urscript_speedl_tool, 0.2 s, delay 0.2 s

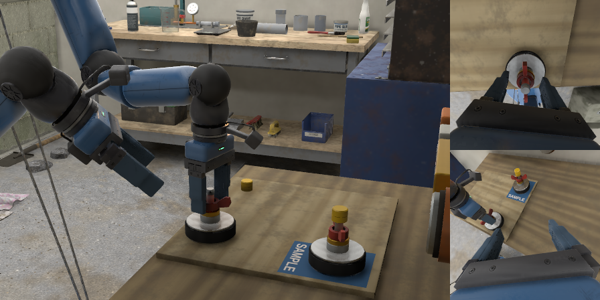R -116 314 855, 69 69 20, 24 5 -97, 94. L -27 449 1065, 0 100 0, -56 0 -83, 65. Camera 1331, 0 31 95, 100 0 0

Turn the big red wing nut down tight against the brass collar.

speedl(in_tool([0.000, 0.000, 0.000, 0.00, 0.00, 0.00]), a=5) # right
rq_move(0) # right
speedl(in_tool([0.000, 0.000, 0.000, 0.00, 0.00, 0.00]), a=5) # left
rq_move(1) # left
